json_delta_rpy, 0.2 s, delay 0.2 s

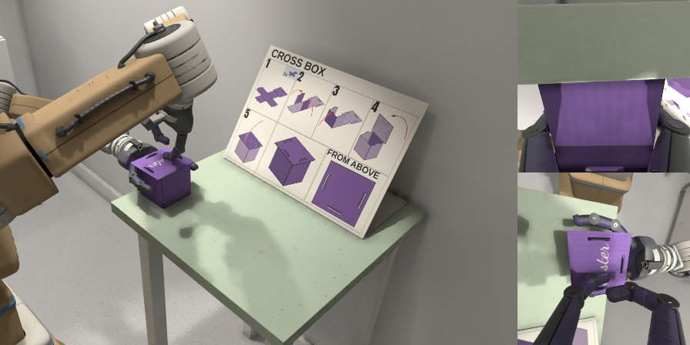R 461 -83 894, -1 27 -96, -4 96 27, 0, tips 0 2 145, 0 11 108. L 446 -110 856, 3 -100 0, 100 3 -1, 109, tips 0 63 146, 0 -63 146. Base. Camera -85 -808 1454, 64 54 -55, 68 -73 7

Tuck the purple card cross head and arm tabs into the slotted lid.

{"right": {"position": {"x": 0.1, "y": 4.4, "z": 5.4}, "grip": 0.04}, "left": {"position": {"x": 0.5, "y": 19.4, "z": 0.2}, "rotation": {"roll": 0.0, "pitch": 0.0, "yaw": 0.8}}}
